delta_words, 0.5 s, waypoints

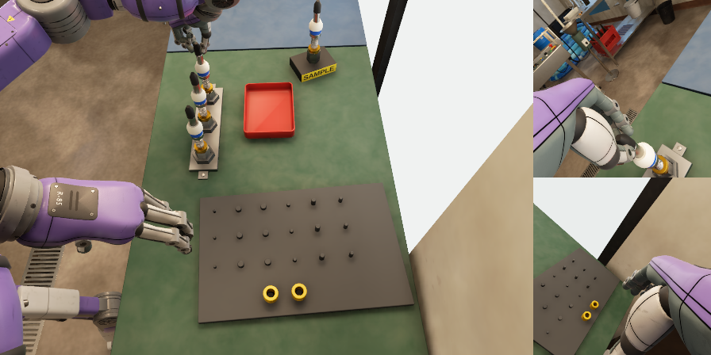R -175 424 175, 0 100 0, 98 0 18, 96, tips 15 -12 123, 21 106 124, 4 106 125, -13 107 122. L -186 616 727, 0 100 0, 89 0 -46, 12, tips 15 -33 125, 24 -60 126, 7 -61 126, -10 -40 66. Base. Camera 806, -3 86 51, 100 4 0

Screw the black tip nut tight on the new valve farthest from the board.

R right 0 tipaway 0 L up 1 cw 18 close 12t501491497i499504499m500505498r500500495 B500500500
